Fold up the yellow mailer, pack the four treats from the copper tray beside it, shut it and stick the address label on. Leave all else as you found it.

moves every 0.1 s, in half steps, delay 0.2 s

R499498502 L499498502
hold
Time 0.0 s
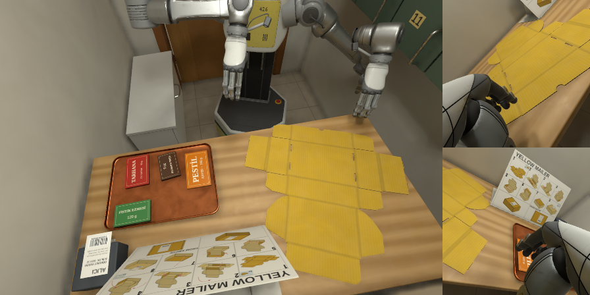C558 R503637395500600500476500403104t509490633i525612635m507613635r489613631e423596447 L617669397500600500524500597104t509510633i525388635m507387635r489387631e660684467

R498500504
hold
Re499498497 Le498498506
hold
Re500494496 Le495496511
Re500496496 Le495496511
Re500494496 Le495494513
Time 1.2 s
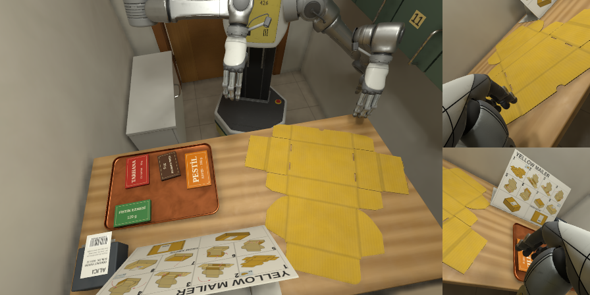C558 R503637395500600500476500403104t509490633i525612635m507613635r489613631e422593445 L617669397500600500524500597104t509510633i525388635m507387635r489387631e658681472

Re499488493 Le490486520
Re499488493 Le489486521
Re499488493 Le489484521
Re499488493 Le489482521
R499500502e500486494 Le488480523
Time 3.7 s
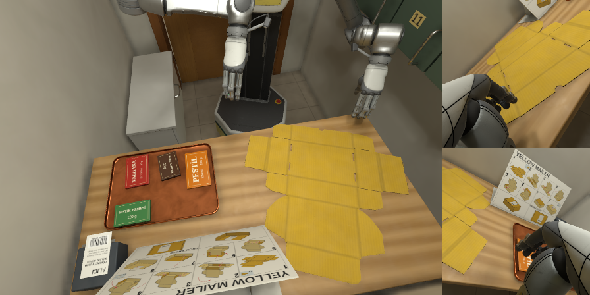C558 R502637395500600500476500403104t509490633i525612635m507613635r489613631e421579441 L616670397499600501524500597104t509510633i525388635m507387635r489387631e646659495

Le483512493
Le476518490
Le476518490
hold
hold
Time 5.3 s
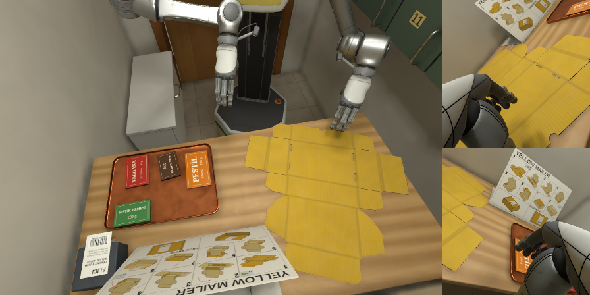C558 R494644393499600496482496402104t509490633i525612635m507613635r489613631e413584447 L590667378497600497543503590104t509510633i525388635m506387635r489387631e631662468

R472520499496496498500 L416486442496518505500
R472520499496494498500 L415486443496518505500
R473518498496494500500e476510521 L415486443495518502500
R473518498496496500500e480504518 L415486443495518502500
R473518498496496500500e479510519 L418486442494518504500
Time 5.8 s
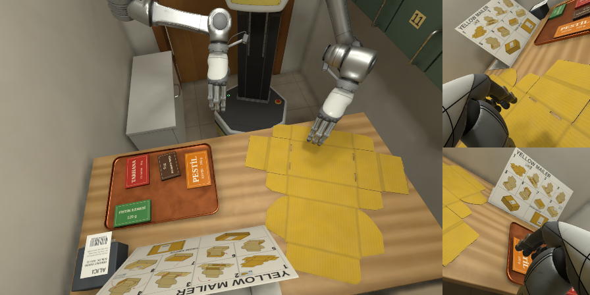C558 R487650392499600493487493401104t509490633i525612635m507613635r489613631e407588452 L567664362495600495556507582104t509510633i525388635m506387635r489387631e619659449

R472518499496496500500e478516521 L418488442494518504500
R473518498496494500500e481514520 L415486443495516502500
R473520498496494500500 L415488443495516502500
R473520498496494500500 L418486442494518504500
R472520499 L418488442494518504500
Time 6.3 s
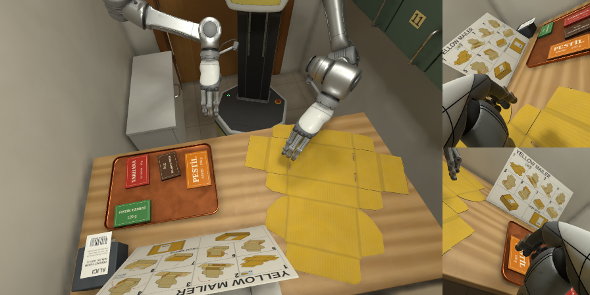C558 R480655390499599489491489401104t509490633i525612635m507613635r489613631e401590457 L545661346492599494569510572104t509510633i525388635m506387635r489387631e605651433

R477516499496496500500 L423488447495516502500
R485510500 L451490467495510502500
L482494491
hold
hold
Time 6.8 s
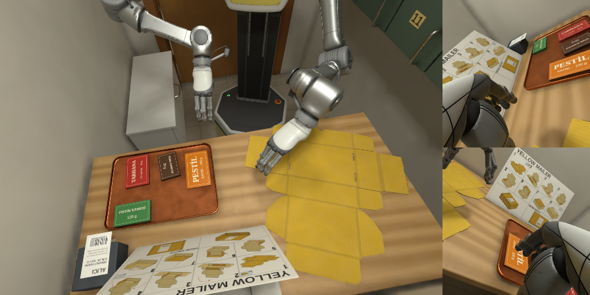C558 R474659390499599486495486401104t509490633i525612635m507613635r489613631e398593461 L527659334490599492577513562104t509510633i525388635m506387635r489387631e594643423

hold
hold
hold
R501496503
hold
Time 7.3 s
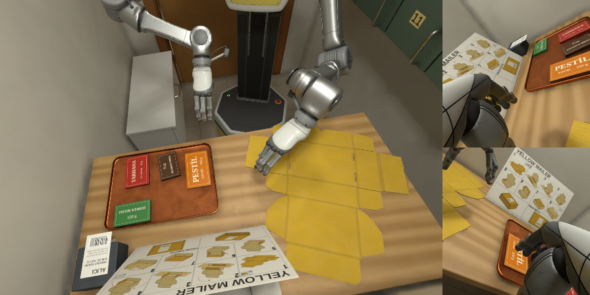C558 R474659390499599486495486401104t509490633i525612635m507613635r489613631e398593461 L527659334489599491577514562104t509510633i525388635m506387635r489387631e594643424

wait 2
L501498503
hold
R501500503e503494499 Le491492501
Re503492497 Le492488503
Re504494500 Le494484504
Re504496500 L501502503e496482505
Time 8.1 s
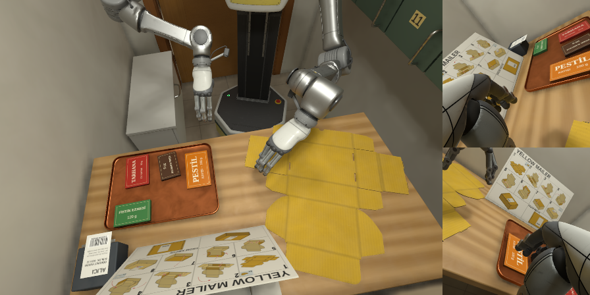C558 R474659390499599486495486401104t509490633i525612635m507613635r489613631e398592461 L527659334489599491577514562104t509510633i525388635m506387635r489387631e593642424

Re504492500 Le494478504
Re504492500 Le493474506
Re506492500 Le493472506
Re506490500 Le492468508
Re508488501 Le492468508
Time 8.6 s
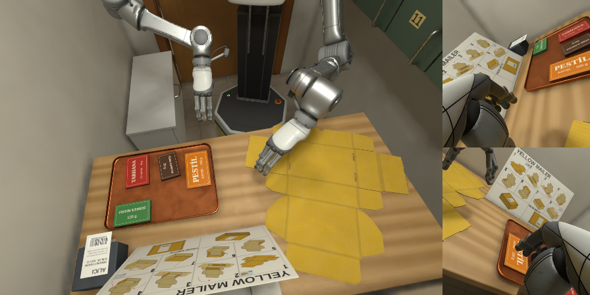C558 R474659390499599486495486401104t509490633i525612635m507613635r489613631e399589461 L527659334489599491577514562104t509510633i525388635m506387635r489387631e593637426

Re507488503 Le492466508
Re507488503 Le493464506
Re508488501 Le491462505
Re509486504 Le491462505
Re509486504 Le490462504
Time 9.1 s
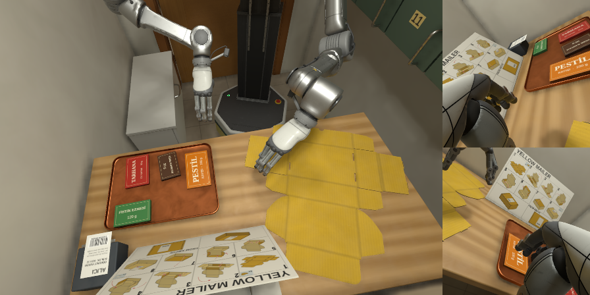C558 R474659390499599486495486401104t509490633i525612635m507613635r489613631e401586462 L527659334489599491577514562104t509510633i525388635m506387635r489387631e592629429

Re509486504 L501498503e490462504
Re510486502 Le488462504
Re509486504 Le488462502
Re510488502 Le489464500
Re509488504 Le489468500
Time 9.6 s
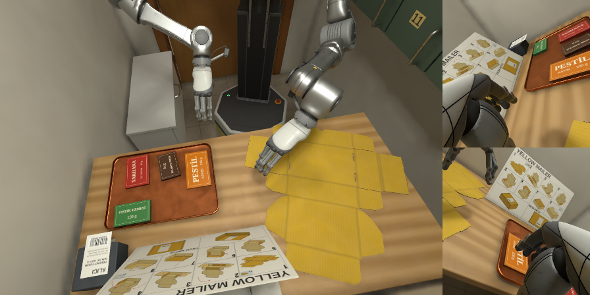C558 R474659390499599486495486401104t509490633i525612635m507613635r489613631e403582463 L527659334489599491577514562104t509510633i525388635m506387635r489387631e591620431

Re507490503 L501496503e490472498
Re506492502 Le490474498
R499496502e506492500 Le493478497
Re504494500
R502496501
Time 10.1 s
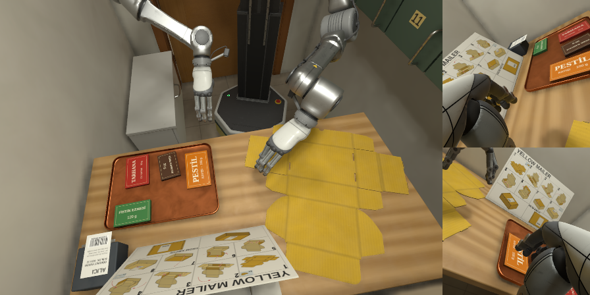C558 R474659390499599486495486401104t509490633i525612635m507613635r489613631e405579464 L528659334489599491577514562104t509510633i525388635m506387635r489387631e589613432

hold
hold
hold
hold
B503498504
B510495512
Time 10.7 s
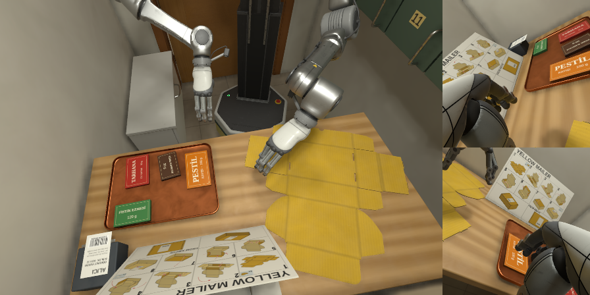C558 R474659390499599486495486401104t509490633i525612635m507613635r489613631e405579464 L527659334489599491577514562104t509510633i525388635m506387635r489387631e589613432

B518491521
B526487530
B534483538
B540481546
B545479552
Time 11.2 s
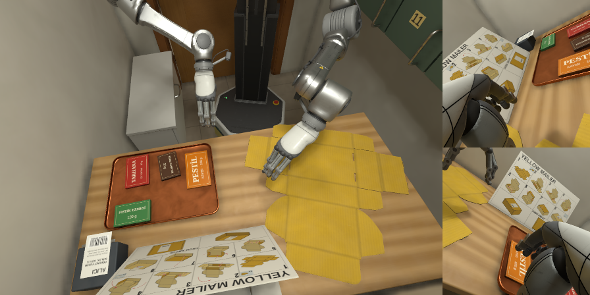C558 R479659379500599486502486401104t509490633i525612635m507613635r489613631e404579444 L535659327490599490573514567104t509510633i525388635m506387635r489387631e590612428

B549477556
B552476559
B553475561
B554475561
B553476560
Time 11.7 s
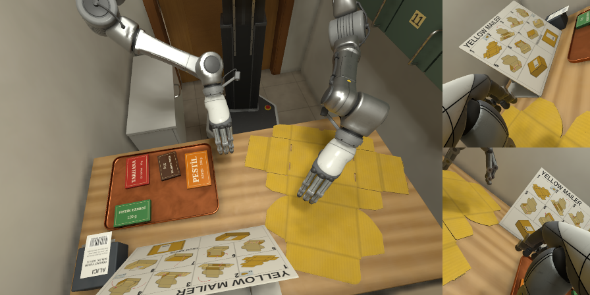C558 R494659349503599486521486403104t509490633i525612635m507613635r489613631e408579397 L560659309492599488558514580104t509510633i525388635m506387635r489387631e594613420

B550477557
B546478553
R500496504500500500500 B541480547
B535483541
B528487532
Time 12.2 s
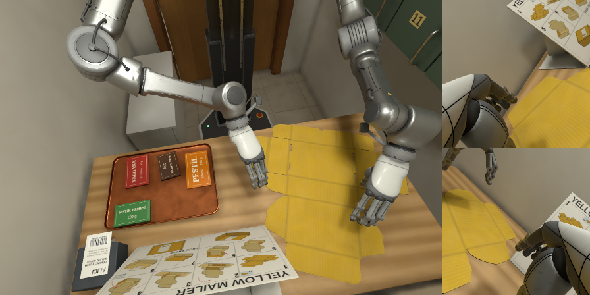C558 R515659321506599487541486410104t509490633i525612635m507613635r489613631e421579353 L588659296495599487540514591104t509510633i525388635m506387635r489387631e599613412

B520490523
B512494514
R500496506
hold
hold
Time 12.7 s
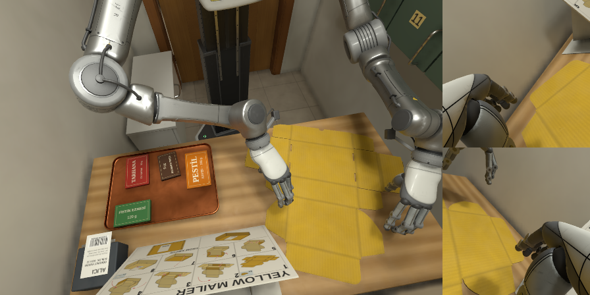C558 R527659311507599488549486414104t509490633i525612635m507613635r489613631e428579337 L602659293496599487532514594104t509510633i525388635m506387635r489387631e601613410

hold
hold
hold
hold
hold
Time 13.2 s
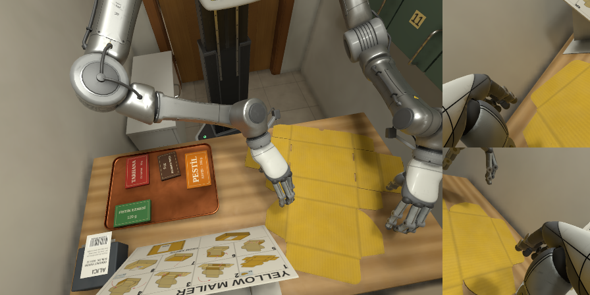C558 R527659311507599488549486414104t509490633i525612635m507613635r489613631e428579337 L602659293496599487532514594104t509510633i525388635m506387635r489387631e601613409

hold
Lt501494502i500496498m500498500
Lt505469505i501487495m500487498r499495499
Lt511431499i502472484m499471493r497481493
Lt518405477i503466477m499459483r495473488
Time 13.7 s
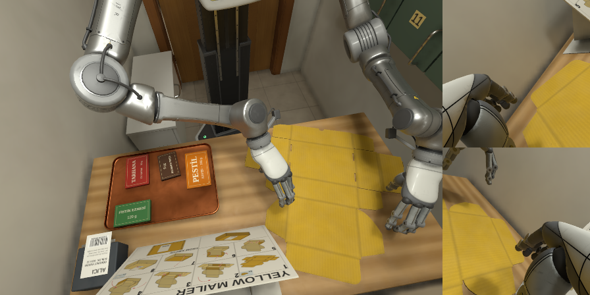C558 R527659311507599488549486414104t509490633i525612635m507613635r489613631e428579337 L602659293496599487532514594104t509507634i525386634m507386635r489387631e601613409

Lt517416463i503472476m498466482r494466479
Lm499478483r496479485
Li501494493m499489490
Lt501497497i498504505m500498498r499498497
Lt498508502i492531525m499527518r500514510
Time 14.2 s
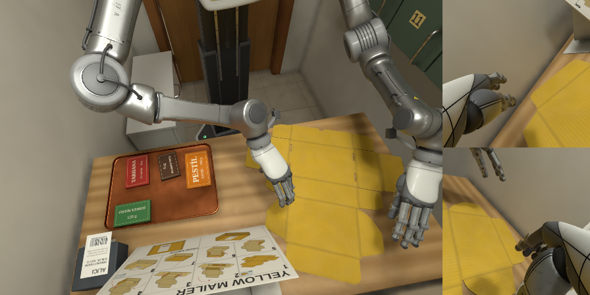C558 R527659311507599488549486414104t509490633i525612635m507613635r489613631e428579337 L602659293496599487532514594040t530398604i529347606m505338614r482348611e601613409

Lt496525499i489567533m499585519r502558520
Lt494544488i493588522m501609478r506598494
Lt494548483i498569506m503581451r507589452
Lt497529485i501542497m502533456r505548443
Lt499512489i501518496
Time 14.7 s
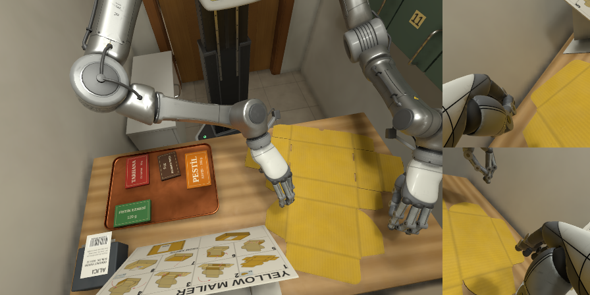C558 R527659311507599488549486414104t509490633i525612635m507613635r489613631e428579337 L602659293496599487532514594000t524432603i517418639m505438615r486431621e601613409

Lt500502498i500506498m500502493
Lt500501497i500503499
Rt501506502i500504498m500501500 Lt500501498r500500499
Rt505531505i501513495m500513498r499505499
Rt511569499i502528484m499530493r497519493 Lt500500499
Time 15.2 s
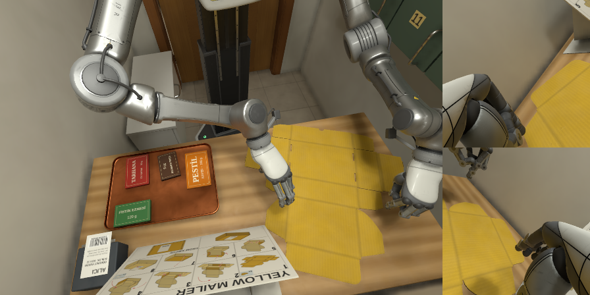C558 R527659311507599488549486414104t509490633i525612635m507613635r489613631e428579337 L602659293496599487532514594000t522452588i519449634m506453581r489457572e601613409

Rt518595477i503534477m498541483r495527488
Rt517584463i503529476m498534482r494534479
Rm499522483r496521485
Ri501506493m500511490
Rt501503497i498495505m500502498r499502497
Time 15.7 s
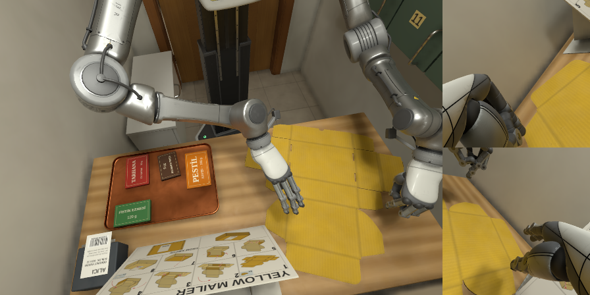C558 R527659311507599488549486414046t527593613i528652609m505658618r483648615e428579337 L602659293496599487532514594000t522453587i519449634m506453581r489457571e601613409

Rt498492502i492468525m499467520r500486510
Rt496475499i489434533m499416519r502442520
Rt494456488i493411521m501392479r506402494
Rt494452484i498430506m503421448r507411452
Rt497471485i502457496
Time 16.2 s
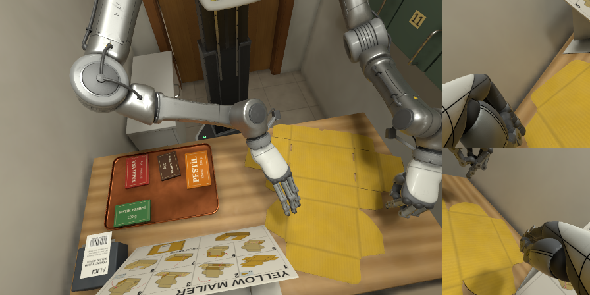C558 R527659311507599488549486414002t528589604i518610635m504603635r483614629e428579337 L602659293496599487532514594000t522453587i519449634m506453581r489457571e601613409

Rt499488489r502489468
Rt500498497i500495499m500499494
R499500502t500500496r500500495
R505524504t500500498i499501500m500500499 L504522506
R514556508500498500500t500499498 L513556512500498500500
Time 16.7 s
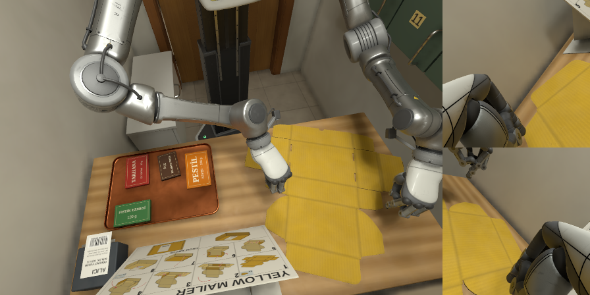C558 R527659311507599488549486414000t522548590i519552635m506547581r489543575e428579337 L602659293496599487532514594000t522453587i519449634m506453581r489457571e601613409

R518578509e533554520 L520578515
R520582510498498499500i500499500e537554522 L522580515500498500500
R514558508498498499500 L516556513
R505524504 L506524507
hold
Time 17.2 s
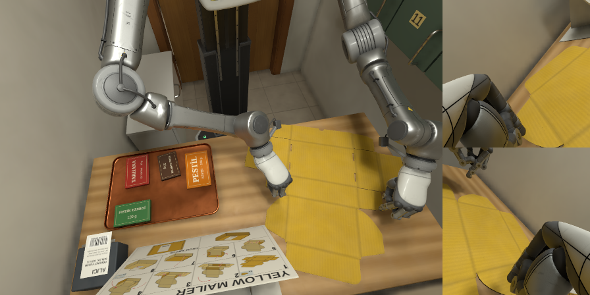C558 R531675313507599488550486414000t522548587i518552635m506547580r489543572e435590341 L606676296495599487530514594000t522453587i519449634m506453581r489457571e599614409

R498498504
Ri500501500 L498496504500498500500
hold
R499508502i500501500 L499506502
R499536502 L499534502
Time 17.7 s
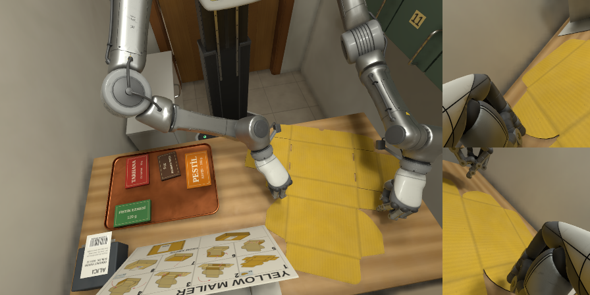C558 R531677313507599488550486415000t522547587i519550634m506547580r489543572e435591342 L606677296496599487530514595000t522453587i519449634m506453581r489457571e599614409

R499558502i500502501 L499556502
R497552501 L499552502
R499534502e515518511 L499532502
R499520502e511508505 L498518504
R499512502 L498510506
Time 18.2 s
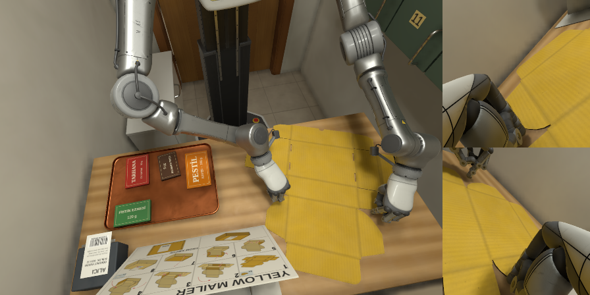C558 R531687313507599488550486415000t522547587i519551634m506547580r489543572e438598346 L606687295496599487530514594000t522453587i519449634m506453581r489457571e596612405

L498502504
Ri499501500 L498502504
hold
hold
R508502501i499502501 L490502509
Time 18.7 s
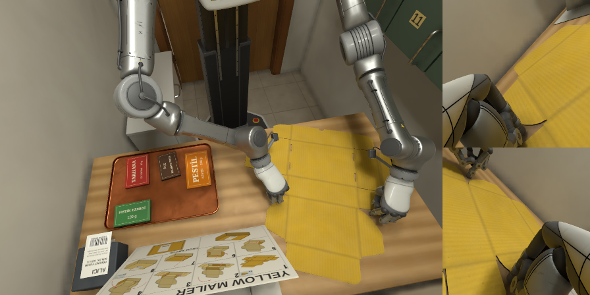C558 R531689313507599487550485415000t522547587i519551634m506547580r489543572e438598346 L606689296496599486530514594000t522453587i519449634m506453581r489457571e595611404

R516502502 L481500514i500498501
R526502506 L475500518i500498501
R528502505i499504501 L475500520
R522502500500498500500i499503501 L483502515
R510502491500496500500i499502501 L495500511500498500500
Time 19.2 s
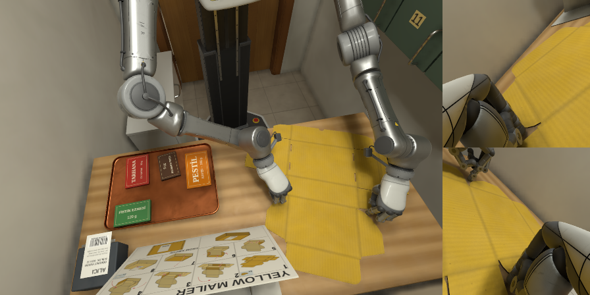C558 R535689313507599488550486415000t522547587i519550634m506547580r489543572e442599346 L603689298496599487530514595000t522452587i519448634m506453581r489457571e595616409

R504502480500494500500 L505500513500494500500i499498501
R506502470500490500500i499505502 L511500515500490500500
R509502463500488500500i499507502e518484488 L515502521500488500500
R513502458500486500500 L517502527500486500500
R516500455500484500500i498510503 L519502532500484500500i500501500
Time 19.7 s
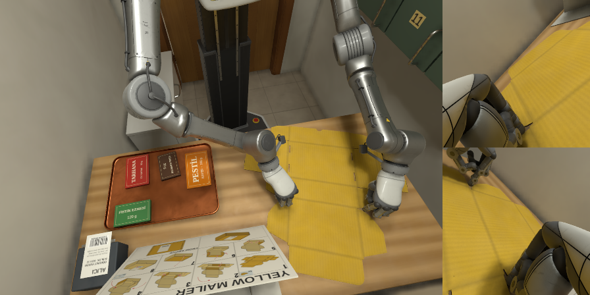C558 R538689308508599488555486418000t522547587i519547633m506547580r489543572e445597345 L603689301497599486525514596000t522452587i518446635m506453581r489457571e594619414

R518500456500484500500i498511504 L518502535500482500500
R520500456500484500500i498511504 L514502538502482501500
R520502461500484500500i498511504 L509502541503482499500i501504499
R523502464498484499500i498510503 L509502542501484498500i501504499
R523502471498484499500i498508502 L505502541500484500500i501504499
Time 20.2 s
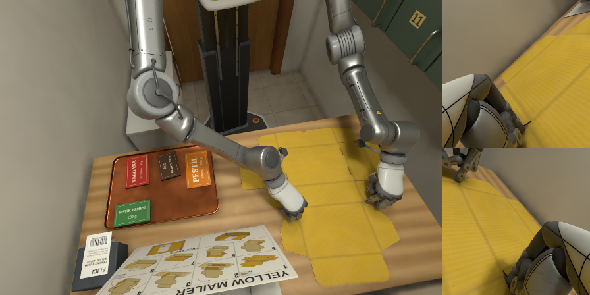C558 R543689297509599490566486426000t522547587i519550634m506547580r489543572e452594343 L608689309498599486510514598000t522452587i518446635m506453581r489457571e592626424

R523502477500486500500 L503502536500486500500i500504499
R518502482500488500500i498507502 L500502532501488498500e490512529
R513502488498492499500 L500502526501492498500i500503499e498508521
R508500492498496499500 L501500518500494500500
R499498491500498500500i498509502 L506496511
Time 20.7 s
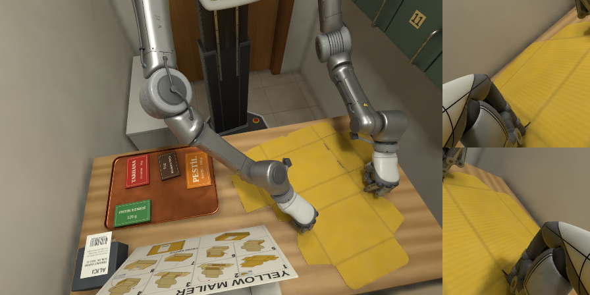C558 R549689291510599491575486435000t522547587i519550634m506547580r489543572e459594343 L609689317501599486498514599000t522452587i519450634m506453581r489457571e589631434

R488488487500498500500 L516486509502500501500
R468460483499494497500i499505501 L533458516500506500500i499500500
R453434483498488495500i500499500 L541434526496514500500i500498501
R443442496495478491500i500497499 L537442541490524503500
R441466512494468489500 L525468554488532504500
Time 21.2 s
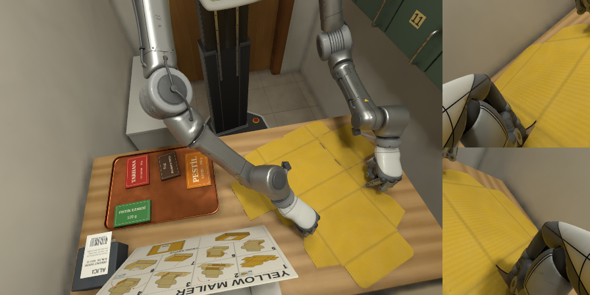C558 R545684287512599491578485439000t522547587i518555636m506547580r489543572e451589339 L614684321500599485499515599000t522452587i519450634m506453581r489457571e596630439

R442488519495464487500i500498499 L519488558486536503500
R444496520495462487500i500499500 L518494557485536505500
R446500521495462485500 L517498554487538505500
R449498520495464487500i500499500 L515500552488536504500
R466498514497478490500 L510498534492522503500
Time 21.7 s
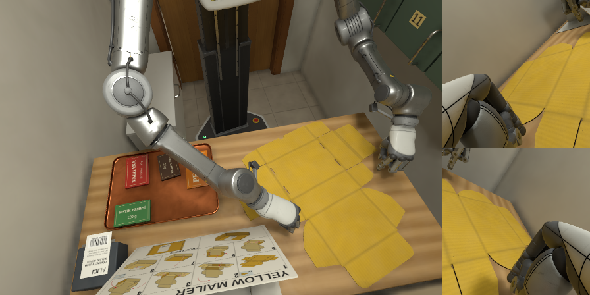C558 R532678290524597490590474464000t522547587i518552635m506547580r489543572e432595345 L620678333493597475527526593000t522452587i519449634m506453581r489457571e616622454

R484498507500492496500
hold
L499498502499502502500
Ri500501500
hold
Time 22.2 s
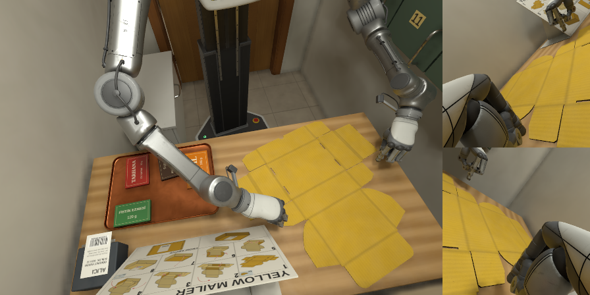C558 R526678292530595492592469477000t522547587i519551634m506547580r489543572e428597347 L621678339488595472538531587000t522452587i519449634m506453581r489457571e621619457

R499498502i500501500
hold
Ri500502501
L497496501
hold
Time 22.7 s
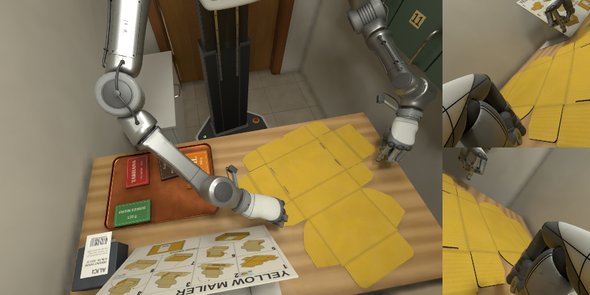C558 R526678292530595492592469477000t522547587i519549634m506547580r489543572e428597347 L622678339487595471539531587000t522452587i519449634m506453581r489457571e621619457

hold
hold
R503498499500498500500 L499498502500498500500
R504498495 L501500503
R503498497
hold
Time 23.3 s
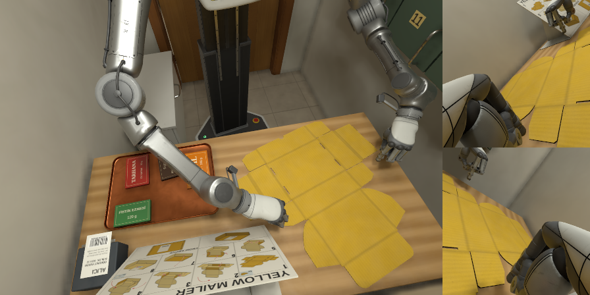C558 R527678292530595493592469478000t522547587i519551634m506547580r489543572e430597347 L622678339487595471538531587000t522452587i519449634m506453581r489457571e621619457

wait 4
R497498501
hold
hold
hold
R500530504 L496528500
R500558504 L496558500
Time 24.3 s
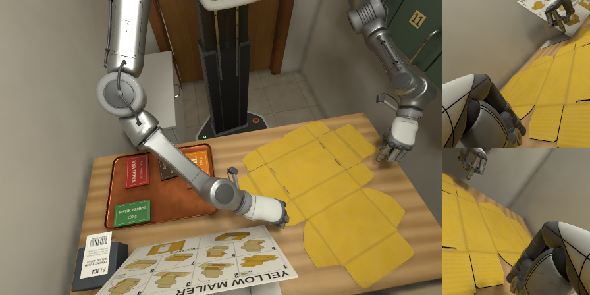C558 R527678291530595493592469478000t522547587i519551634m506547580r489543572e430597347 L622678339487595471538531587000t522452587i519449634m506453581r489457571e621619457

R503556503 L494556500
R501534503 L496532498
R501520503 L497516501
R498512504 L498512504
R498506504
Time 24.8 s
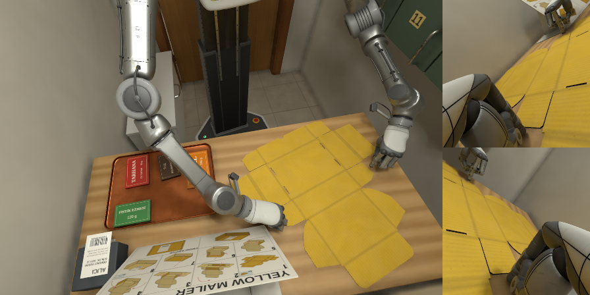C558 R528689292530595493592469478000t522547587i519551634m506547580r489543572e437605352 L621689338487595471538531587000t522452587i519449634m506453581r489457571e617621454

Ri499501500
hold
R499504502 Li499499500
Ri499502501 L497502501
R499502502 L498502499i499498501
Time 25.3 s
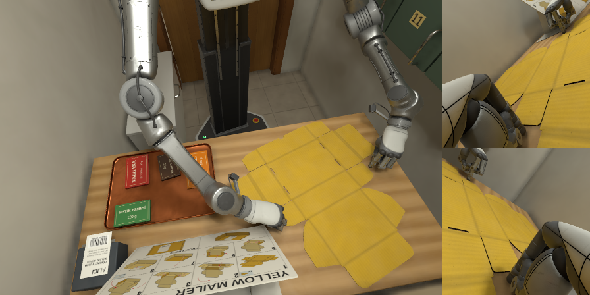C558 R528689292530595493592469478000t522547587i519550634m506547580r489543572e438606352 L621689339487595471538532587000t522452587i519449634m506453581r489457571e617621453

R499502502 L496500498
R505502504 L493500497
R512502507 L487502495i499497501
R515502511 L483502493i499497501
R513500510 L483500495i499498501
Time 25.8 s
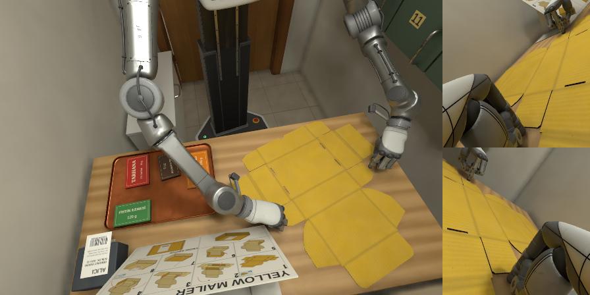C558 R529689292530595492592469478000t522547587i519550634m506547580r489543572e439605352 L620689338487595471538531587000t522452587i519449634m506453581r489457571e617621453

R511492511i499504501 L484492498i499496501
R509482510 L487480499
R509466510i498509503 L488464497500500500500i498490504
R510456508i499505502 L488456497i499495502
R515452511i500499500 L481452494i500502500
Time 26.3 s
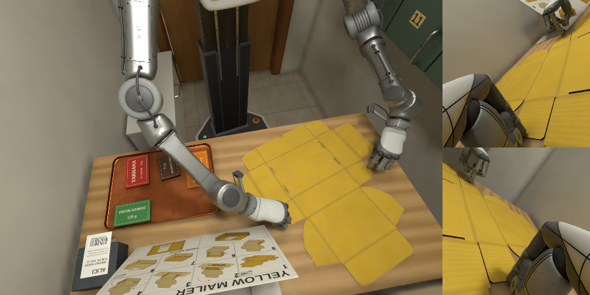C558 R531686293530595492592469478000t522547587i518553635m506547580r489543572e437603350 L618686336488595472538531587000t522452587i518447635m506453581r489457571e617621454

R523454514 L474452489
R528458516 L469458485e487508490
R533466520 L465466481
R545482523 L455484477
R553500524 L447500472
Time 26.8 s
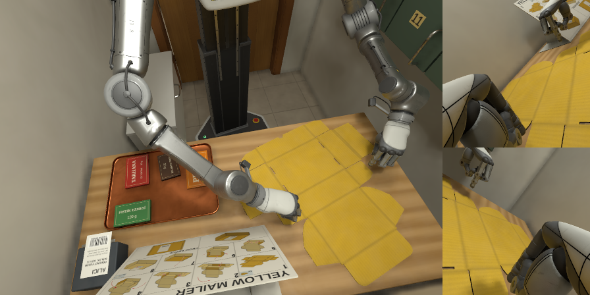C558 R538675297530595492592469478000t522547587i518552635m506547580r489543572e434596345 L611675333488595472538531587000t522452587i519448634m506453581r489457571e615623454

R557504525 L443506470
R553502528 L445504471
R551508529 L445508475
R547518528 L449516477
R540528523 L456526480
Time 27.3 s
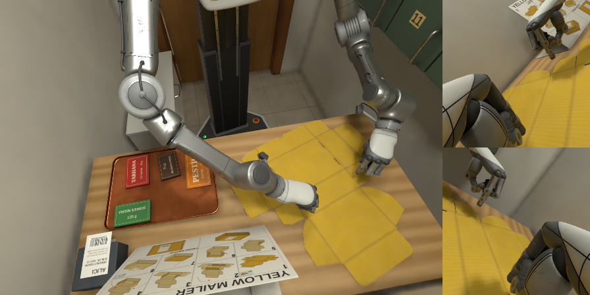C558 R552676303530595493592469478000t522547587i518552635m506547580r489543572e444598345 L597676326488595472538531587000t522452587i519448634m506453581r489457571e607627447

R533532520 L463534485
R524532514 L473534491
R515526511 L483526493
R508516508 L490514498
R502500505 L494500500
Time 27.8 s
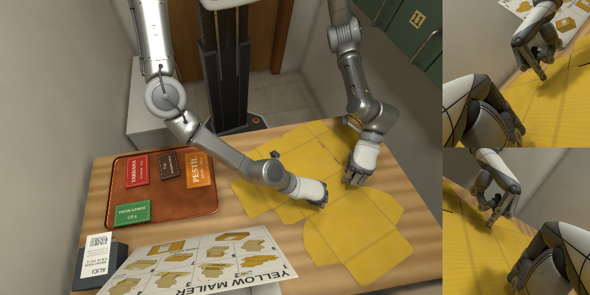C558 R561685307530595493593469478000t522547587i518552635m506547580r489543572e454605351 L589685322488595472538531587000t522452587i519448634m506453581r489457571e600629443

R498468504 L494470504
R494438508 L494438508
R486416518 L493416521
R479412524 L492412529
R484440517 L493442521
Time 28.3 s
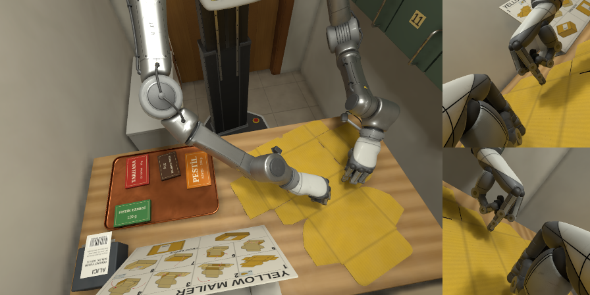C558 R560675309530595492592469477000t522547587i518552635m506547580r489543572e448597345 L588675323488595472538531587000t522452587i519448634m506453581r489457571e601629446

R492476508 L498478510e497502501
Le494502493
hold
hold
hold
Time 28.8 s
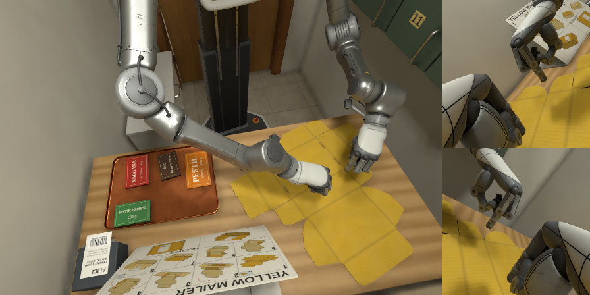C558 R558668311530595492592469478000t522547587i518552635m506547580r489543572e444591341 L587667326488595472538531587000t522452587i519448634m506453581r489457571e601630448

R482500518501514498500 L493498506503500499500
R466502536499530497500e456520517 L488500508508498497500
R456502545500540496500e450526523 L485502509509500495500
R456502545500540496500 L485502509509500495500
R458504545500540496500 L487502510508500497500
